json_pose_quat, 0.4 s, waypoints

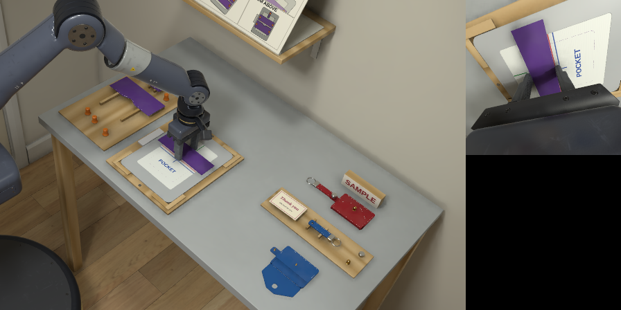R 544 -276 20, 0 0 -100, -100 -1 0, 49. Base. Camera -298 -1020 1212, 56 40 -73, 67 -73 13
{"arm": {"position": [0.544, -0.276, 0.020], "rotation": [0.001, -0.709, 0.705, 0.002], "gripper": 0.049}, "base": [0.000, 0.000, 0.000]}

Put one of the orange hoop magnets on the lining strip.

{"arm": {"position": [0.543, -0.276, 0.022], "gripper": 0.064}}
